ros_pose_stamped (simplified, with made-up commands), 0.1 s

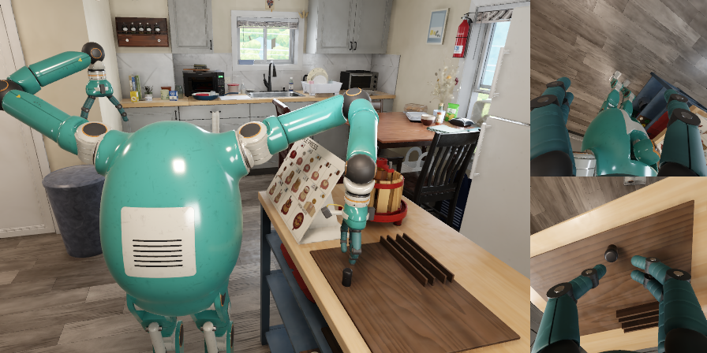R -185 -485 98, 1 0 -100, 100 -5 1, 35, tips 0 -26 145, 12 26 147, -12 25 146. L 323 324 339, 0 -1 -100, 64 -77 0, 126, tips 0 75 145, 12 -74 147, -12 -74 147. Base. Camera -942 -246 605, 93 -2 -36, -2 -100 1
right_pose: {position: {x: -0.1848, y: -0.4855, z: 0.0978}, orientation: {x: 0.725, y: 0.688, z: 0.004, w: 0.003}}
right_gripper: {position: 0.0346}
right_thumb: {thumb_x: 0.0000, thumb_y: -0.0263, thumb_z: 0.1455}
right_index: {index_x: 0.0115, index_y: 0.0255, index_z: 0.1466}
right_middle: {middle_x: -0.0115, middle_y: 0.0253, middle_z: 0.1464}
left_pose: {position: {x: 0.3226, y: 0.3235, z: 0.3385}, orientation: {x: 0.940, y: 0.340, z: -0.001, w: 0.003}}
left_gripper: {position: 0.1261}
left_thumb: {thumb_x: 0.0000, thumb_y: 0.0751, thumb_z: 0.1454}
left_index: {index_x: 0.0115, index_y: -0.0740, index_z: 0.1466}
left_middle: {middle_x: -0.0115, middle_y: -0.0740, middle_z: 0.1466}
base: {forward: 0.0000, left: 0.0000, turn_left: 0.000}

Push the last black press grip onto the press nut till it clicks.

right_pose: {position: {x: -0.1975, y: -0.4804, z: 0.0834}, orientation: {x: 0.725, y: 0.688, z: 0.002, w: 0.002}}
right_gripper: {position: 0.0347}
right_thumb: {thumb_x: 0.0000, thumb_y: -0.0260, thumb_z: 0.1455}
right_index: {index_x: 0.0115, index_y: 0.0254, index_z: 0.1466}
right_middle: {middle_x: -0.0115, middle_y: 0.0250, middle_z: 0.1462}
left_pose: {position: {x: 0.3229, y: 0.3236, z: 0.3382}, orientation: {x: 0.940, y: 0.340, z: 0.000, w: 0.002}}
